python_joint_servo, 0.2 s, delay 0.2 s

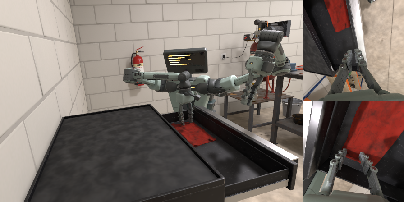R joints 111 8 -90 100 -68 89 32, 406 99 874, -3 2 -100, 87 -50 -3, 47. L joints -33 119 58 78 121 -97 -119, 549 401 1055, 24 -24 -94, -66 66 -34, 9. Torso joints 232. Camera 1367 451 1291, -83 -49 -28, -49 87 -7
right.servo_j([1.933, 0.145, -1.567, 1.746, -1.181, 1.546, 0.551])
right.gripper.move(0.047)
left.servo_j([-0.579, 2.074, 1.014, 1.353, 2.117, -1.692, -2.072])
left.gripper.move(0.009)
torso.move(0.232)

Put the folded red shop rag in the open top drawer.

right.servo_j([1.934, 0.141, -1.566, 1.748, -1.180, 1.545, 0.558])
right.gripper.move(0.048)
left.servo_j([-0.580, 2.075, 1.013, 1.352, 2.117, -1.692, -2.072])
left.gripper.move(0.010)
